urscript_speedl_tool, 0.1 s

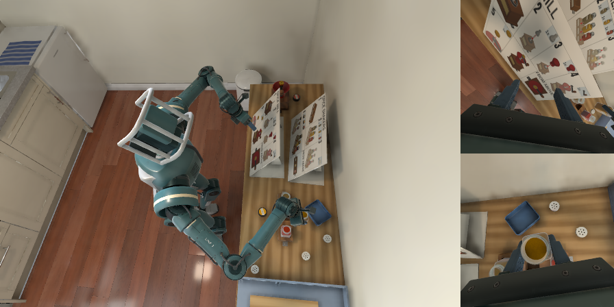R 215 1217 322, 46 89 2, 6 -1 -100, 45. L -11 1090 759, 43 90 0, 56 -27 -78, 70. Base. Camera 2192, -9 87 48, 100 10 0

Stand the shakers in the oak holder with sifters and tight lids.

speedl(in_tool([-0.179, -0.103, -0.085, -0.09, 0.02, 0.18]), a=5) # right
rq_move(174) # right
speedl(in_tool([0.000, 0.000, 0.000, 0.00, 0.00, 0.00]), a=5) # left
rq_move(94) # left
set_base([0.000, 0.000, 0.00])
